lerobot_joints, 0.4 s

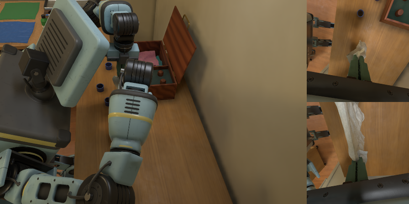R joints 157 31 -84 98 -52 113 -19, 413 -143 335, -10 -6 -99, 99 7 -10, 2. L joints 157 29 -84 98 130 -108 -10, 403 112 336, -11 0 -99, 99 4 -11, 2. Torso joints 311. Base. Camera 356 -593 959, 17 65 -74, 98 -18 7
{"right_j1.pos": 156.9, "right_j2.pos": 31.2, "right_j3.pos": -84.0, "right_j4.pos": 98.0, "right_j5.pos": -52.2, "right_j6.pos": 112.5, "right_j7.pos": -19.1, "right_grip.pos": 2, "left_j1.pos": 157.4, "left_j2.pos": 28.9, "left_j3.pos": -83.6, "left_j4.pos": 98.1, "left_j5.pos": 130.3, "left_j6.pos": -108.2, "left_j7.pos": -9.6, "left_grip.pos": 2, "t1.pos": 310.6, "forward.pos": 0.0, "left.pos": 0.0, "turn_left.pos": 0.0}

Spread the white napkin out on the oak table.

{"right_j1.pos": 159.4, "right_j2.pos": 34.3, "right_j3.pos": -81.3, "right_j4.pos": 105.0, "right_j5.pos": -42.3, "right_j6.pos": 111.2, "right_j7.pos": -9.1, "right_grip.pos": 3, "left_j1.pos": 159.7, "left_j2.pos": 30.4, "left_j3.pos": -81.7, "left_j4.pos": 103.4, "left_j5.pos": 138.4, "left_j6.pos": -107.9, "left_j7.pos": -4.9, "left_grip.pos": 3, "t1.pos": 310.2, "forward.pos": -0.1, "left.pos": 0.2, "turn_left.pos": 0.0}
